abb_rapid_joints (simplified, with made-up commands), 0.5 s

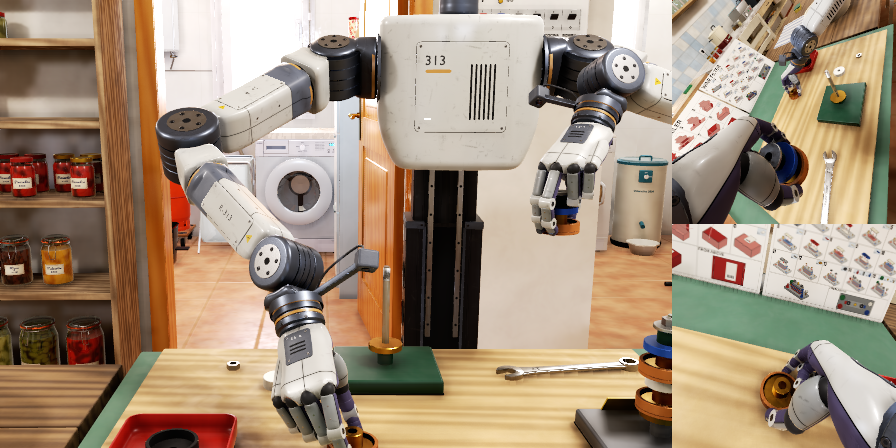R joints 63 41 -91 78 47 -28 74, 658 -176 28, 4 42 -91, 99 -10 0, 33, tips 15 12 124, 15 77 125, 6 44 71, -10 40 63, -21 39 57. L joints 59 53 -60 138 58 -77 38, 408 106 235, 0 0 -100, -76 66 0, 51, tips 15 -13 124, 24 -79 126, 6 -79 126, -10 -43 56, -22 -42 51. Torso joints 730. Base. Camera 1378 -158 423, -98 -5 -20, -5 100 0
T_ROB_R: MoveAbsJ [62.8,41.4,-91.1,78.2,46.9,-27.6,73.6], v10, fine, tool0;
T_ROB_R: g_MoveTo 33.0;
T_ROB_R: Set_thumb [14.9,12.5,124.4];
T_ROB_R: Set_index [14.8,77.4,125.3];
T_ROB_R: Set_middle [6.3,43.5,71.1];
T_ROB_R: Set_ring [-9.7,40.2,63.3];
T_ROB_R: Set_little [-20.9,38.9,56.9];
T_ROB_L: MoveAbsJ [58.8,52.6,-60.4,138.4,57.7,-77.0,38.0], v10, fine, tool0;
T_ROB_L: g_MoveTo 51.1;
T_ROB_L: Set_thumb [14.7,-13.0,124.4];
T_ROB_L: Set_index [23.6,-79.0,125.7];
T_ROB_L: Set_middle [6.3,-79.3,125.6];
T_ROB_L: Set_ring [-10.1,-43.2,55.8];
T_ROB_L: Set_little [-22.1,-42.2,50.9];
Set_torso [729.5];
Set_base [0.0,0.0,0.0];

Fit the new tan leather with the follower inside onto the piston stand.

T_ROB_R: MoveAbsJ [69.7,46.7,-93.1,88.0,52.5,-31.8,71.0], v150, fine, tool0;
T_ROB_R: g_MoveTo 16.8;
T_ROB_R: Set_thumb [16.0,31.2,121.5];
T_ROB_R: Set_index [17.2,60.2,121.6];
T_ROB_R: Set_middle [6.3,43.6,66.0];
T_ROB_R: Set_ring [-9.6,40.2,58.3];
T_ROB_R: Set_little [-20.6,39.7,52.9];
T_ROB_L: MoveAbsJ [59.1,52.5,-60.2,138.6,57.9,-77.3,38.2], v10, fine, tool0;
T_ROB_L: g_MoveTo 36.5;
T_ROB_L: Set_thumb [15.6,-32.0,121.4];
T_ROB_L: Set_index [22.5,-68.9,124.6];
T_ROB_L: Set_middle [6.0,-70.2,123.6];
T_ROB_L: Set_ring [-10.2,-43.5,55.7];
T_ROB_L: Set_little [-21.8,-42.2,50.8];
Set_torso [728.5];
Set_base [0.0,0.1,0.0];
